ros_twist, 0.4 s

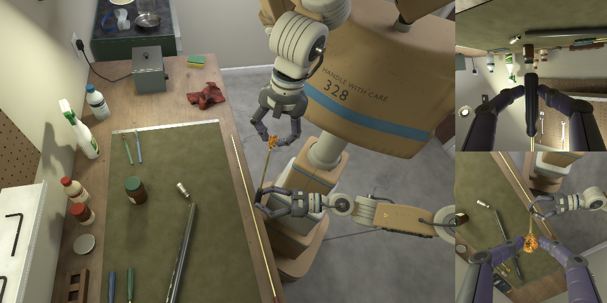R 369 -121 461, 1 3 -100, -18 98 3, 15, tips 0 -17 145, 0 16 146. L 371 -106 165, 41 -88 -25, 91 42 0, 13, tips 0 15 145, 0 -14 146. Camera 744 -20 918, -51 -29 -81, -55 83 5

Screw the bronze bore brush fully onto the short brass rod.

right_twist: {linear: {x: 0.002, y: -0.001, z: 0.000}, angular: {x: 0.01, y: 0.05, z: -1.90}}
right_gripper: {position: 0.001}
right_thumb: {thumb_x: 0.000, thumb_y: 0.000, thumb_z: 0.000}
right_index: {index_x: 0.000, index_y: 0.000, index_z: 0.000}
left_twist: {linear: {x: 0.000, y: 0.000, z: 0.000}, angular: {x: 0.00, y: 0.00, z: 0.00}}
left_gripper: {position: 0.000}
left_thumb: {thumb_x: 0.000, thumb_y: 0.000, thumb_z: 0.000}
left_index: {index_x: 0.000, index_y: 0.000, index_z: 0.000}
